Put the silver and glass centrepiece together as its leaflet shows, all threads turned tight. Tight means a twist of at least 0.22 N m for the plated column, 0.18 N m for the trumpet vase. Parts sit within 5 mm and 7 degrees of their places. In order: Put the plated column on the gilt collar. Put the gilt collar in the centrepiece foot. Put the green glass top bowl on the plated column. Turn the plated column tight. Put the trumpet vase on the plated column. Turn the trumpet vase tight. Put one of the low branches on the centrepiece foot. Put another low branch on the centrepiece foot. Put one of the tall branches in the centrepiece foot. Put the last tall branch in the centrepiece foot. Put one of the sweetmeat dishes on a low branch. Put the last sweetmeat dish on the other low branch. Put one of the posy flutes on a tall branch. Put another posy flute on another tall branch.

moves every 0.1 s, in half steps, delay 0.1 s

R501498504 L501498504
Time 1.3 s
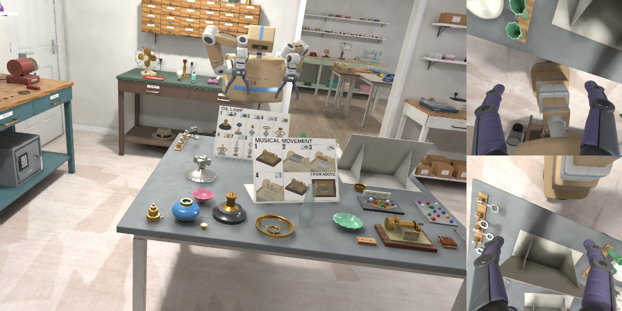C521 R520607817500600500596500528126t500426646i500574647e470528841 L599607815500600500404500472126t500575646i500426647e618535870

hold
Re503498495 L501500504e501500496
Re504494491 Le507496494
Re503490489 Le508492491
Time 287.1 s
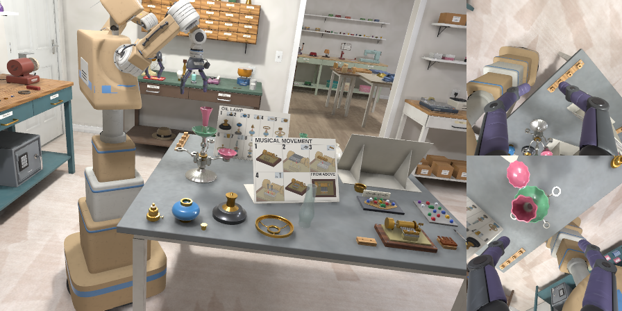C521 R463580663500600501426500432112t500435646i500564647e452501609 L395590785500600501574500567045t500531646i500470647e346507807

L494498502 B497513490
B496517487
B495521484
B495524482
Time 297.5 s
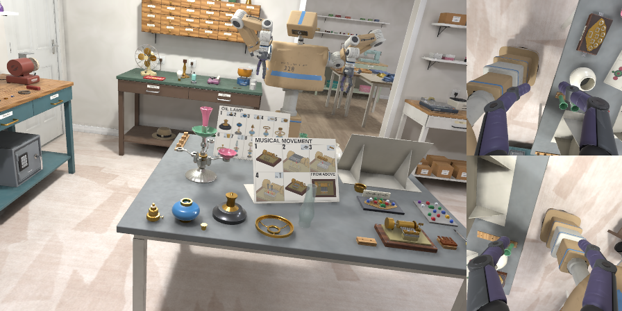C521 R557580835500600500478500598112t500435646i500564647e515501872 L697590834500600500521500402045t500531646i500470647e739507865

B521547483
B519543485
B518540486
B517537487
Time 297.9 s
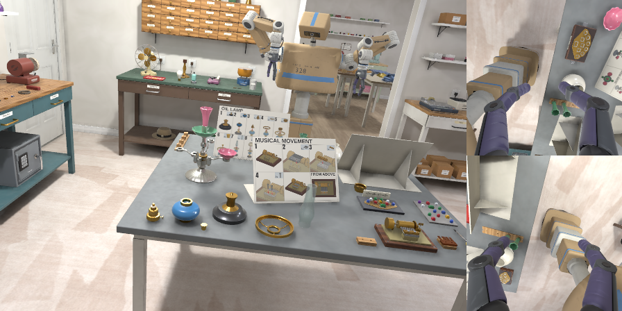C521 R573580830500600500483500599112t500435646i500564647e533501868 L712590821500600500516500401045t500531646i500470647e756507850

B516534488
B514531489
B512527491
B511523492
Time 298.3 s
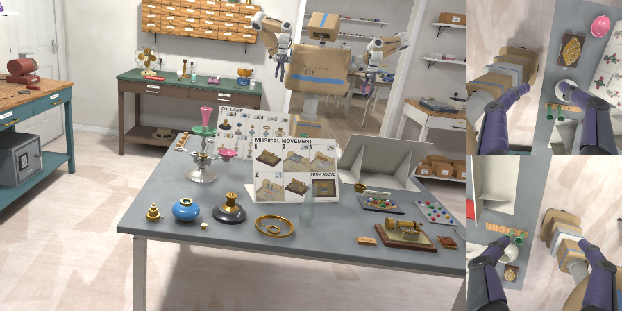C521 R584580824500600500487500599112t500435646i500564647e546501864 L723590811500600500512500401045t500531646i500470647e769507838

B509520493
B507516494
B506513495
B504509497
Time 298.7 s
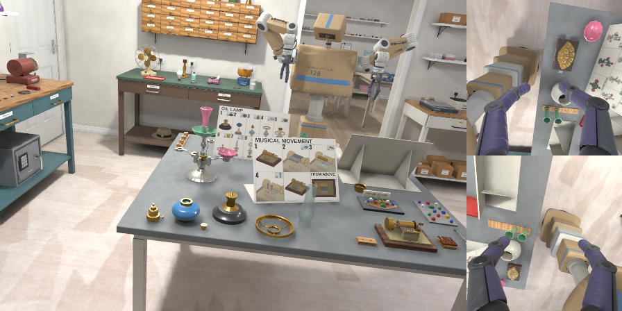C521 R591580821500600500489500599112t500435646i500564647e553501862 L730590805500600500510500401045t500531646i500470647e776507831

B502506498
hold
hold
hold
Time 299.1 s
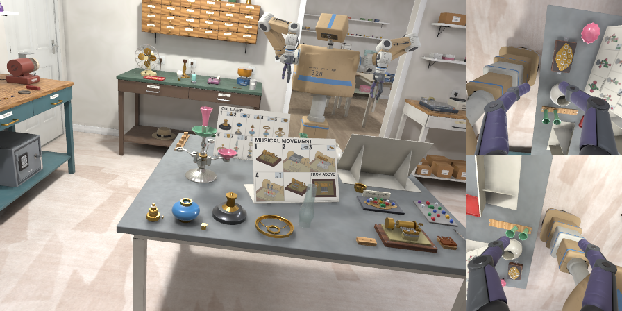C521 R593580821500600500490500599112t500435646i500564647e556501861 L732590803500600500510500400045t500531646i500470647e778507829

hold
hold
hold
hold
B504500499
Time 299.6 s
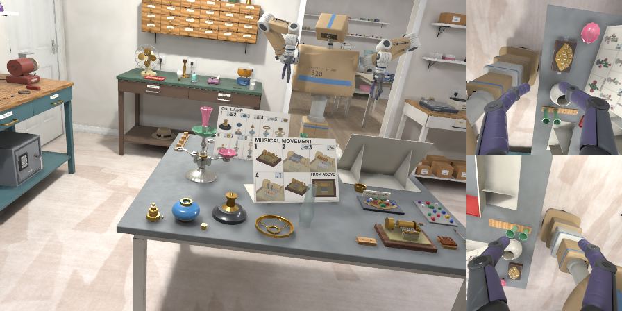C521 R593580821501600500490500599112t500435646i500564647e556501861 L732590803501600500510500400045t500531646i500470647e778507829

B513501497
B521502494
B523502493
B519501495
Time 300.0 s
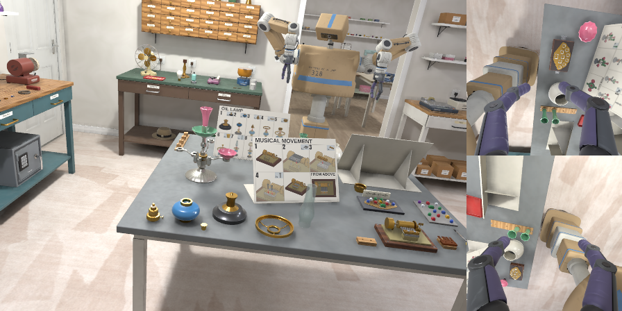C521 R592580817501600500490500600112t500435646i500564647e555501857 L731590798501600500509500400045t500531646i500470647e777507823

hold
hold
hold
hold
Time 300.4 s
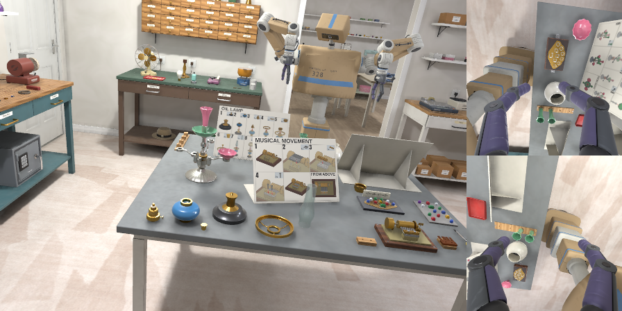C521 R591580812501600500491500600112t500435646i500564647e554501855 L729590792501600500508500400045t500531646i500470647e777506818

hold
hold
hold
hold
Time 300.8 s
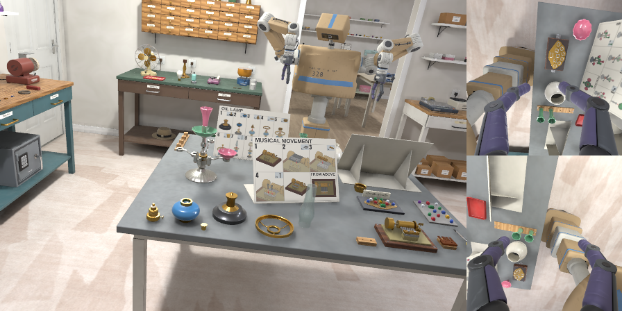C521 R591580812501600500491500600112t500435646i500564647e555501854 L729590792501600500508500400045t500531646i500470647e776507817

hold
hold
L502502499500498500500t500501500i500499500
L509520489498486499500t500513500i500487500
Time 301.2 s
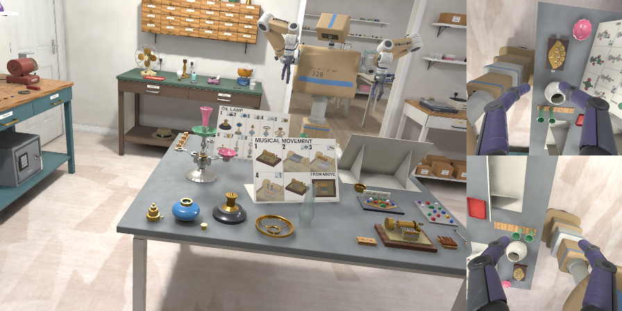C521 R591580813501600500491500600112t500435646i500564647e555501854 L729590793500600500508500400045t500531646i500470647e776507817

L520540477496470499500t500525500i500475500
L532562466492452500500t500534500i500466500
L538576458490442501500t500530500i500472500
L540584453490438501500t500517500i500480499
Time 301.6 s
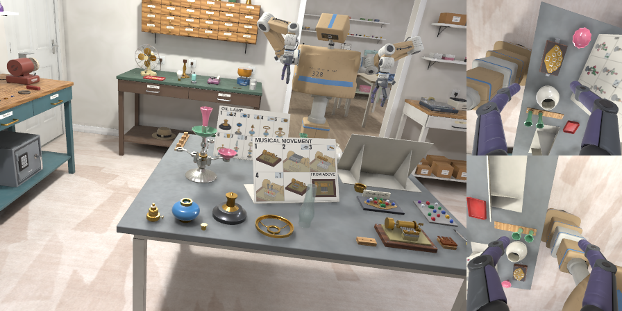C521 R591580813501600500491500600112t500435646i500564647e555501854 L733598788501600498527498404094t500557647i500446648e778512814

L540584453488438501500t500506499
L540586453486438502500t500502499
L540584453486438502500
L540586453487436504500t500501500e515576481
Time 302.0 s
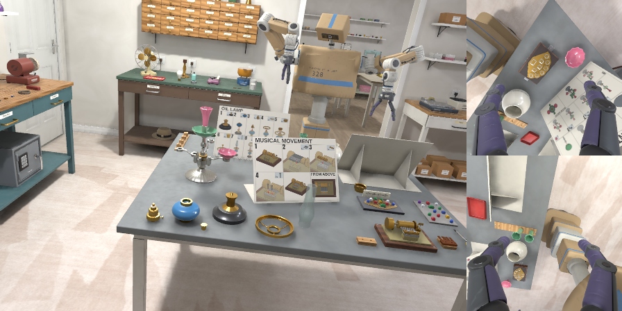C521 R591580812501600500491500600112t500435646i500564647e555501854 L742616777503600492566492425126t500574646i500426647e781524809

L540584453487438506500e519586486
L542586452485438506500e516586491
L540584453485438506500e506572492
L540586453486436508500
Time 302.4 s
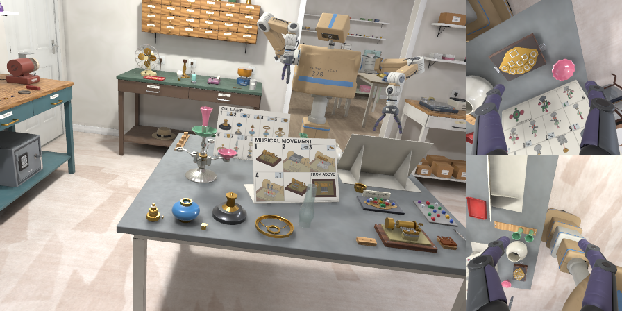C521 R591580812501600500491500600112t500435646i500564647e554501854 L750635767505599486592490462126t500575646i500426647e784540806

L540584451484438511500
L540584451484440511500
L538580453484442511500
L527568463488458508500
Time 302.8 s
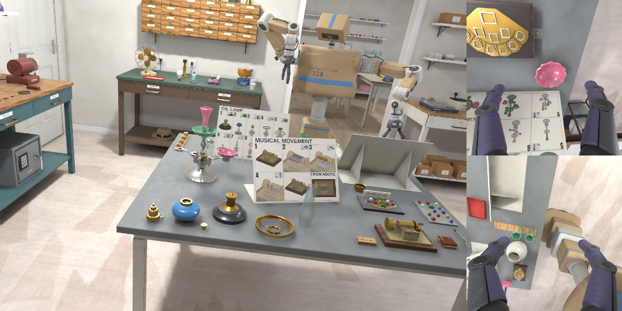C521 R591580812501600500491500600112t500435646i500564647e554501854 L759653756506598480600495507126t500575646i500426647e783553805

L514552477491476505500
L505534488
L500520494
L499508498
